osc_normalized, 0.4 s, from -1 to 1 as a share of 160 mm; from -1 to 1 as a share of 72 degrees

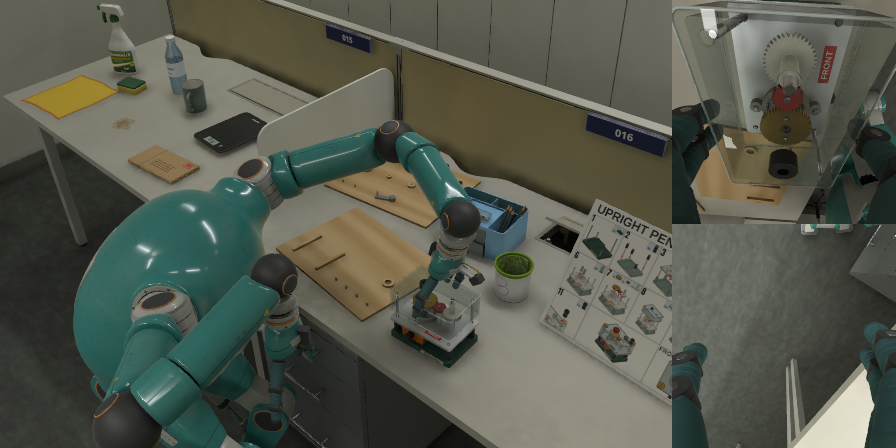R 343 -265 225, 0 0 -100, 0 100 0, 126, tips 0 -75 146, 12 74 147, -12 74 147. L 527 108 127, -22 13 -97, -45 -89 -1, 105, tips 0 62 146, 12 -59 147, -12 -59 147. Base. Camera 731 -1062 1196, -27 76 -59, 96 28 -7

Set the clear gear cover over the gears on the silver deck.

[0.000, 0.000, 0.000, 0.000, 0.000, 0.000, -1.00, 0.000, 0.000, 0.000, 0.000, 0.000, 0.000, 0.000, 0.000, 0.000, 0.000, 0.003, -0.020, 0.000, 0.000, 0.000, -0.43, 0.000, 0.000, 0.000, 0.000, 0.000, 0.000, 0.000, 0.000, 0.000, 0.000, 0.000, 0.000]
